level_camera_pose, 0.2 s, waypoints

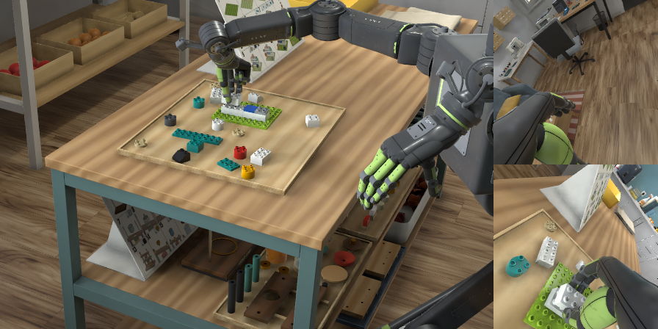R -3 848 1902, 13 99 -5, 36 0 93, 26, tips 15 26 124, 24 66 125, 6 67 125, -10 42 56, -22 41 51. L 268 619 1040, 0 100 0, 98 0 19, 96, tips 15 12 123, 21 -106 124, 4 -106 125, -13 -107 122, -28 -104 102. Base. Camera 912, 2 49 87, 100 -4 0
R499712725513599495536500593026t500500500i500500500m500500500r500500500l500500500 L567655510500600500598500519096t500500500i500500500m500500500r500500500l500500500 B500500500

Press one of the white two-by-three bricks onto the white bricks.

R499713725513599495539500592012t503531489i497484495m499486494
